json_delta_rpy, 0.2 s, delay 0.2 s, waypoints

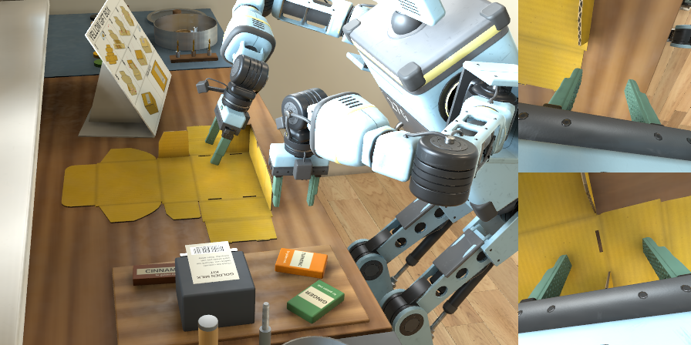R 545 -138 18, 40 -4 -91, -11 -99 0, 99. L 455 192 56, 4 -10 -99, -99 11 -5, 60. Base. Camera 899 1408 823, -25 -84 -48, -96 28 2

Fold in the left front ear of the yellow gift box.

{"right": {"position": {"x": -0.9, "y": -0.1, "z": -16.7}, "rotation": {"roll": -0.3, "pitch": 0.3, "yaw": -0.1}}, "left": {"position": {"x": -32.5, "y": -13.9, "z": -12.0}, "rotation": {"roll": -0.4, "pitch": -1.8, "yaw": 0.0}}}
